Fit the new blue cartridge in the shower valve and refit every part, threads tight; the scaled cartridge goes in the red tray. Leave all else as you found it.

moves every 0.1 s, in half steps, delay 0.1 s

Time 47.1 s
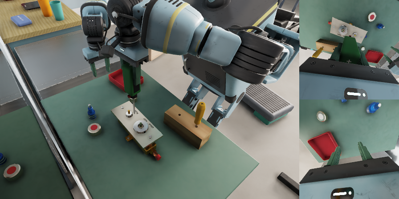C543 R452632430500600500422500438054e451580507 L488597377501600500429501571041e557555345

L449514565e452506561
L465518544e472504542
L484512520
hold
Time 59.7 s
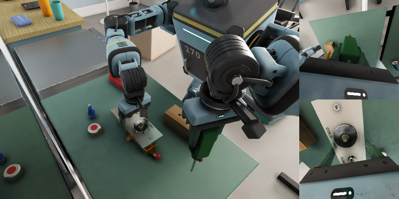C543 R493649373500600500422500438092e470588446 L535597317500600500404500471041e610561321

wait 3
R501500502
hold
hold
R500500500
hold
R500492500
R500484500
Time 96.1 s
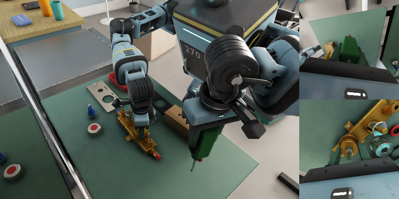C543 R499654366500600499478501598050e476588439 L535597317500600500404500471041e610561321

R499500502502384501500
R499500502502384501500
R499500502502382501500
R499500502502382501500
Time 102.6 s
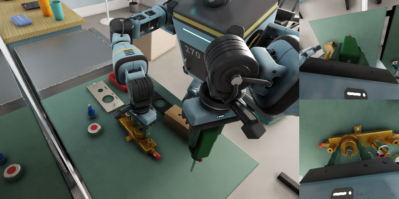C543 R499654366500600499423501564050e476588439 L535597317500600500404500471041e610561321

R501498502502380501500
R501498502504380501500
R499498502504380501500
R499498502501382502500
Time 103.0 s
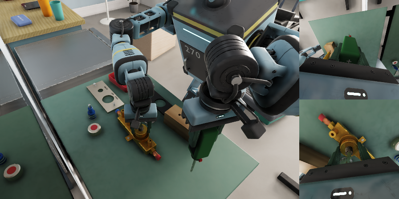C543 R499654366501600499402501479050e476589439 L535597317500600500404500471041e610561321

R499498502501382502500
R499498502501382502500
R499498502501382502500
R499498502501382502500
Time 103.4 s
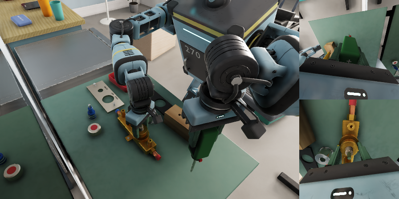C543 R499654366501600499465500406050e476590439 L535597317500600500404500471041e610561321

R499498502501382502500
R499498502501382502500
R499498502501382502500
R499498502501382502500
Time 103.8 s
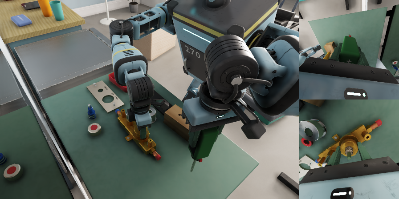C543 R499654366501600500541499409050e476590439 L535597317500600500404500471041e610561321

R499498502501382502500
R499498502501384502500
R499498502501384502500
R499498502499390502500
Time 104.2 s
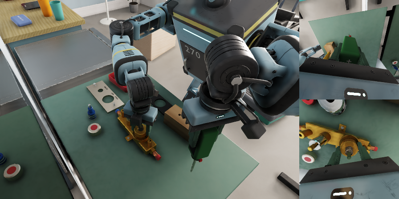C543 R499654366501600500596499474050e476590439 L535597317500600500404500471041e610561321

R499498502499430502500
R499498502499476502510
hold
R500500500499500502500
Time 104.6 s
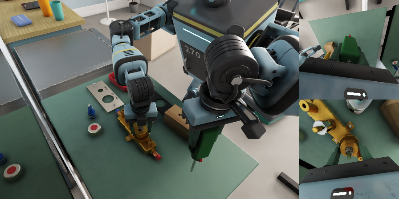C543 R499653366500600500599500516060e476590439 L535597317500600500404500471041e610561321

R500500500
hold
R500500500
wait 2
R500500500500550500500
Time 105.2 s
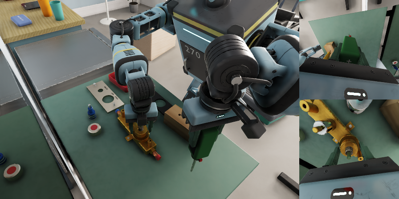C543 R499653366500600500599500516060e476590439 L535597317500600500404500471041e610561321

R500500500500600500500e501494498
R500500500500616500500
R500498500498616499500
R500498500498618501500
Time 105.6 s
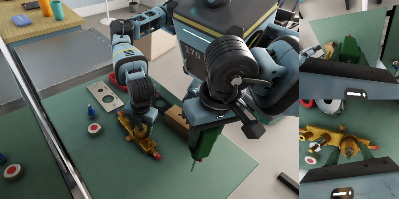C543 R499654366500600500586500449060e476590439 L535597317500600500404500471041e610561321

R500500500499618502500
R500500500500616500500
R500500500498616499500
R499500502498618499500
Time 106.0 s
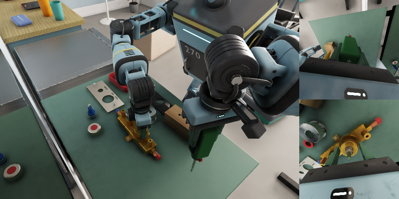C543 R499653366500600500514500401060e476589439 L535597317500600500404500471041e610561321

R499500502498618499500
R500500500500618500500
R501500498499618502500e505492495
R502500501499618502500
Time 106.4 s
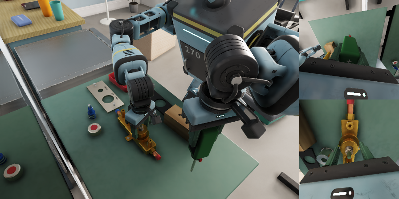C543 R498654366500600500432500427060e476590439 L535597317500600500404500471041e610561321

R500498500498616499500
R499502502498616499500
R500500500500618500500
R500500500500618500500
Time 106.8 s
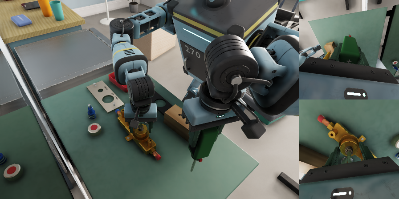C543 R498654366500600500400500506060e476589439 L535597317500600500404500471041e610561321

R502500501499618502500
R499500502499618502500
R500498500500616500500e500490500
R500498500498616499500
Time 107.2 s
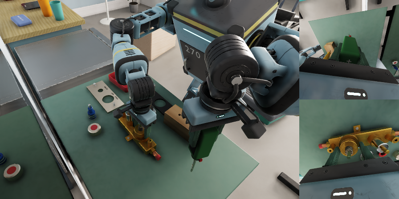C543 R499654366500600500442500582060e476589439 L535597317500600500404500471041e610561321

R500500500498618501500
R500500500500618500500
R500500500500610500480
R500500500500568500500
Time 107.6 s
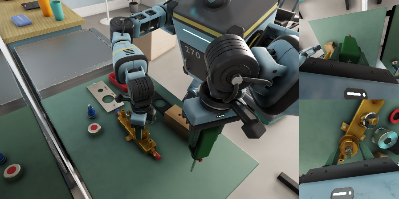C543 R499654366500600500536500593053e476587439 L535597317500600500404500471041e610561321

R500500500500524500500
hold
hold
hold
R499498502500450500500
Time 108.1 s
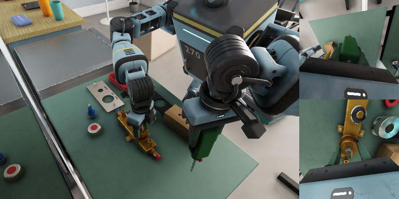C543 R499654366500600500545500589050e476587439 L535597317500600500404500471041e610561321

R499498502500400500500
R499498502502384501500
R499498502502382501500
R499498502502382501500
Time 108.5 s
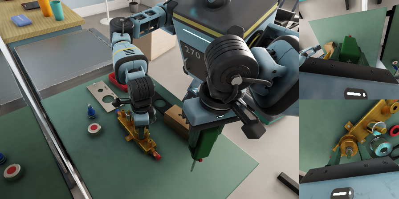C543 R499653366500600499478501597050e476588439 L535597317500600500404500471041e610561321

R499498502502382501500
R499498502502382501500
R499498502502382501500
R499496502504384501500
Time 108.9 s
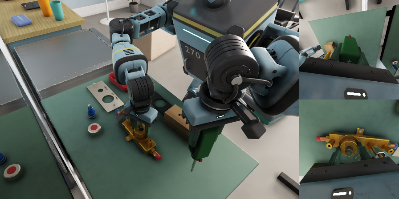C543 R499653366501600499406501533050e475589439 L535597317500600500404500471041e610561321

R499496502504384501500
R499496502504382501500
R499496502501382502500
R499496502501382502500
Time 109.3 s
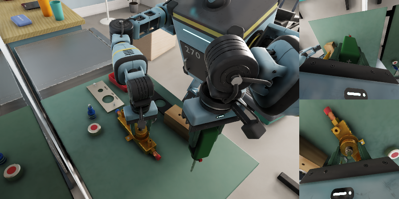C543 R499653366501600499409500458050e476589439 L535597317500600500404500471041e610561321

R499496502501382502500
R499496502501382502500
R499496502501382502500
R499496502501382502500
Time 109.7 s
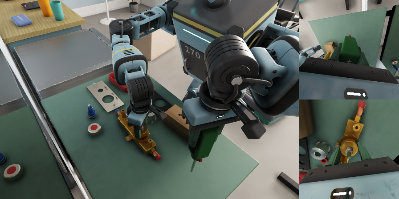C543 R499653366501600500487500401050e476590439 L535597317500600500404500471041e610561321

R499494502501382502500
R499494502501382502500
R499494502501382502500
R499494502501382502500
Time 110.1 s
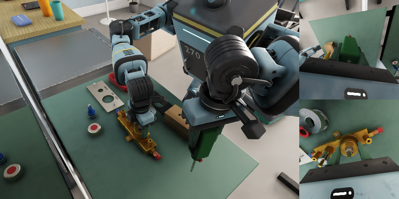C543 R499653366501600500560499420050e476590439 L535597317500600500404500471041e610561321

R499494502501384502500
R499494502501384502500
R499496502500390500500
R500498500501432498500
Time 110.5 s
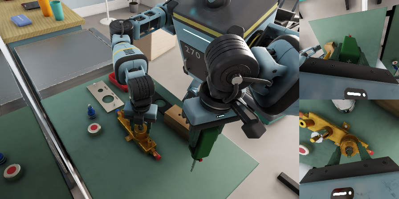C543 R498652366500600500600500495050e476590439 L535597317500600500404500471041e610561321

R500500500500476500500
R502500501
R502498501500500500500
R500494500
